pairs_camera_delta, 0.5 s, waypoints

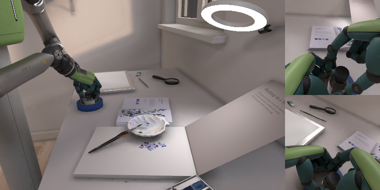R -235 -12 890, -9 75 65, 94 -15 30, 41, tips 13 18 124, 24 73 126, 9 76 126, -10 41 60, -22 40 55. L -230 22 909, 10 92 -39, -99 7 -8, 21, tips 13 -22 124, 16 -72 125, 7 -45 63, -10 -43 56, -22 -42 51. Camera 385, -3 -93 -37

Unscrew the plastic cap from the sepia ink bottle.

R: position x=+4 y=+4 z=-4 rotation rx=-0.1 ry=+3.6 rz=+0.9 grip=-1 thumb thumb_x=+2 thumb_y=+1 thumb_z=+0 index index_x=+0 index_y=+1 index_z=+0 middle middle_x=-2 middle_y=-1 middle_z=-1 ring ring_x=+0 ring_y=-1 ring_z=+5 little little_x=+1 little_y=-2 little_z=+4 | L: position x=+0 y=+3 z=+1 rotation rx=+0.2 ry=+0.0 rz=+0.0 grip=-15 thumb thumb_x=+0 thumb_y=-20 thumb_z=-5 index index_x=+2 index_y=+21 index_z=-6 middle middle_x=+0 middle_y=+0 middle_z=+0 ring ring_x=+0 ring_y=+0 ring_z=+0 little little_x=+0 little_y=+0 little_z=+0
